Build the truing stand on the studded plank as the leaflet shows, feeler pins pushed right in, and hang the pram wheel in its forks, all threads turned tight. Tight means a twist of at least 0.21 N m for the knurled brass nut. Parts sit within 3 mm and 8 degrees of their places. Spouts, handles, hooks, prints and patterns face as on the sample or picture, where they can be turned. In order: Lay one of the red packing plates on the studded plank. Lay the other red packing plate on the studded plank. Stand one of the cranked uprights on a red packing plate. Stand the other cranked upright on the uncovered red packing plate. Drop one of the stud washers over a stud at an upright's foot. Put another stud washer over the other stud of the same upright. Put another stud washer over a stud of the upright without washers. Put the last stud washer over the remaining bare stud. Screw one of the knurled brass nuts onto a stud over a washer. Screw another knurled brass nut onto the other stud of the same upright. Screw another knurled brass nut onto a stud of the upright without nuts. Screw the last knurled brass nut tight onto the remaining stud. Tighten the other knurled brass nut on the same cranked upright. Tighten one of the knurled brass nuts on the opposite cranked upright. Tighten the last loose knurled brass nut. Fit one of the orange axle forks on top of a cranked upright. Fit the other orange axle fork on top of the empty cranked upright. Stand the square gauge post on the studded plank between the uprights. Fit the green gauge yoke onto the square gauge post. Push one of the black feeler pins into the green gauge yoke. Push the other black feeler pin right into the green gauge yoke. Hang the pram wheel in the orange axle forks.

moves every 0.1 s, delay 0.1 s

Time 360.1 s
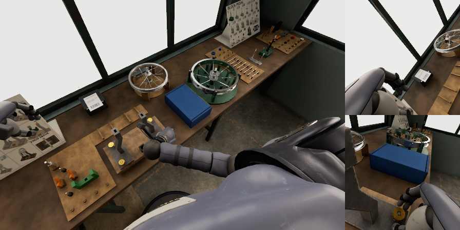C557 R488677336473590534577500563033t515523625i524571626m506571625r490541563l478539557e558629282 L397598306496598520520521404033t515477624i524429626m506429626r490460566l479461560e367557201 E473557

R502501503501484500500r500500502
R503501504501475500500r500499501l501500501
R503500503500470501500r500499501l501500501e540485519
R502500502499468501500
R501500503500468500500
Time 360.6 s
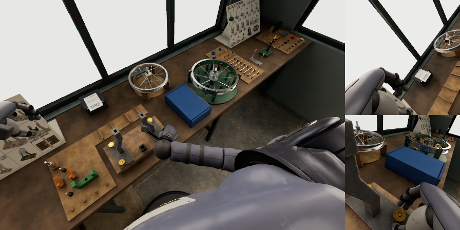C557 R488678337463590524553499584033t515523625i524571626m506571625r490540566l479539559e571626287 L397598306496598520520521404033t515477624i524429626m506429626r490460566l479461560e367557201 E473557

R500500502500469500500e532476524
R501499502500471501500
R501499501499480501500
R501500501499491500500
R499500500500498500500
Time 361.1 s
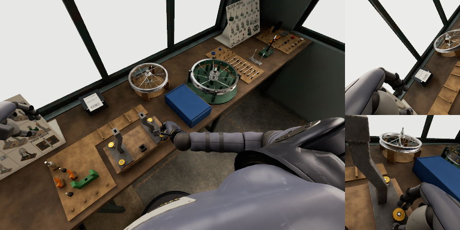C557 R488678337456590502505500600033t515523625i524571626m506571625r490540566l479539559e586615298 L397598306496598520520521404033t515477624i524429626m506429626r490460566l479461560e367557201 E473557

hold
Rt500502500i500498500
Rt500506500i500494500m500496500
R498501499
Rt500505500i500494500m500495500
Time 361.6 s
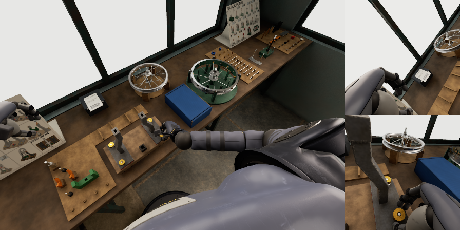C557 R488677337456590502503500600030t515525625i524568626m506571625r490540566l479539559e586614298 L397598306496598520520521404033t515477624i524429626m506429626r490460566l479461560e367557201 E473557

Rt500500499i500494500m500496500
Rt500499500i500499500m500496501
Rm500496500
R500501500500502500500m500498500
R500501499500505500500t501514497i498490498m500495498r500500499l500500499
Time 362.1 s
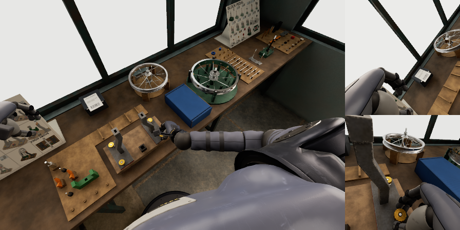C557 R488677337456590502504500600024t515526625i524564626m506565625r490540566l479539559e586615298 L397598306496598520520521404033t515477624i524429626m506429626r490460566l479461560e367557201 E473557

R500501499500506500500t503526491i498484495m500489495r500500497l500500497
R500501499500507500500t504533486i497481493m499485493
R500500499500507500500m499485493r500500497l501500497
R501500499500507500500t502524492i497485495m499487495r500500497
R501500499500512500500t503523492l501501498e490508494
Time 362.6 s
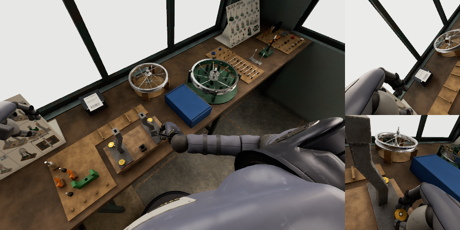C557 R488678337457590507515499599018t514530624i524562626m506564625r490540562l479539556e583617295 L397599306496598520520521404033t515477624i524429626m506429626r490460566l479461560e367557201 E473557

R501500498499519500500t504527490i497484494m499485494r500500497l500500498
R500500498499524499500t506530488i496482493m499483493l500500498
R500501497500526499500t508531487m499482492r500501497l500500498
R501501497500523499500m499481491l500501498
R502501497500516500500t511530487r500501498
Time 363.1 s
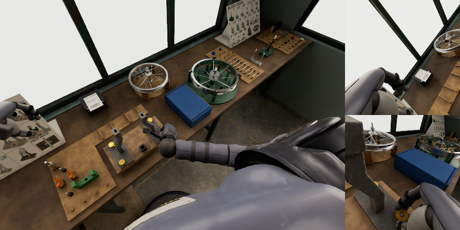C557 R487677337462590522549500587017t509531623i524560626m507566626r490540558l479540553e573624288 L397598306496598520520521404033t515477624i524429626m506429626r490460566l479461560e367557201 E473557

R503501498500511500500t513529488m497478490r500501498l500501499
R504501498500510500500e490503496
R504501497500510499500t515529488m498477489r499501499l500501499
R503502498500510499500t516530488i496483493m501480491r499502499
R502502498499513500500
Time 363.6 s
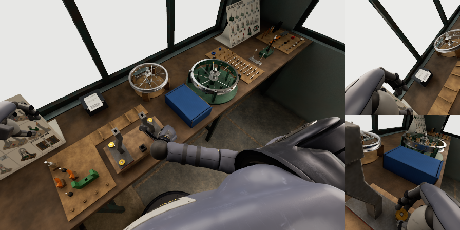C557 R487677337467590529564499576016t509532623i525560626m506566625r490542556l478542551e565627284 L397599306496598520520521404033t515477624i524429626m506429626r490460566l479461560e367557201 E473557

R501501498500518500500
R501501498500516500500t516530487i494480491m498480490
hold
hold
Rt517530487m497482491
